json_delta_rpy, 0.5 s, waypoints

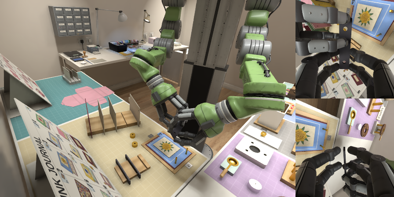R 559 70 169, 11 71 -70, -7 71 70, 13, tips 18 -15 146, 18 14 146, -18 14 147, -18 -14 146. L 618 82 173, 9 -71 -70, 7 71 -70, 17, tips 18 16 147, 18 -17 146, -18 -18 146, -18 16 146. Base. Camera 1017 189 518, -76 -42 -49, -51 86 5

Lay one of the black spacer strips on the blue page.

{"right": {"position": {"x": -0.3, "y": -2.5, "z": 2.2}, "grip": 0.14, "thumb": {"thumb_x": 0.0, "thumb_y": -2.3, "thumb_z": 0.0}, "index": {"index_x": 0.0, "index_y": 3.1, "index_z": 0.0}, "middle": {"middle_x": 0.0, "middle_y": 3.0, "middle_z": 0.1}, "ring": {"ring_x": 0.0, "ring_y": -2.0, "ring_z": 0.1}}, "left": {"position": {"x": 0.1, "y": 0.3, "z": -0.6}, "grip": 0.02, "thumb": {"thumb_x": 0.0, "thumb_y": -7.4, "thumb_z": -2.7}, "index": {"index_x": 0.0, "index_y": 11.0, "index_z": -4.3}, "middle": {"middle_x": 0.0, "middle_y": 10.4, "middle_z": -3.6}, "ring": {"ring_x": 0.0, "ring_y": -9.8, "ring_z": -3.8}}}
